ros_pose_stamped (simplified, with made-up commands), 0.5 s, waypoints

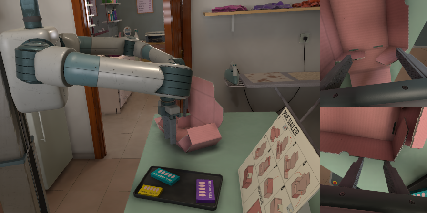R 534 -86 62, 0 0 -100, 14 -99 0, 50. L 617 112 87, -8 -2 -100, -98 -16 9, 111. Base. Camera 228 -1166 610, 23 92 -33, 96 -26 -6
right_pose: {position: {x: 0.5344, y: -0.0857, z: 0.0624}, orientation: {x: 0.997, y: 0.073, z: -0.002, w: 0.000}}
right_gripper: {position: 0.0498}
left_pose: {position: {x: 0.6167, y: 0.1116, z: 0.0870}, orientation: {x: 0.761, y: -0.648, z: -0.025, w: 0.035}}
left_gripper: {position: 0.1109}
base: {forward: 0.0000, left: 0.0000, turn_left: 0.000}

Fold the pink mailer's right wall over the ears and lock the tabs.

right_pose: {position: {x: 0.5717, y: -0.0796, z: 0.0730}, orientation: {x: 0.997, y: 0.072, z: -0.002, w: 0.000}}
right_gripper: {position: 0.0499}
left_pose: {position: {x: 0.6166, y: 0.1141, z: 0.0763}, orientation: {x: 0.762, y: -0.645, z: -0.038, w: 0.048}}
left_gripper: {position: 0.1115}
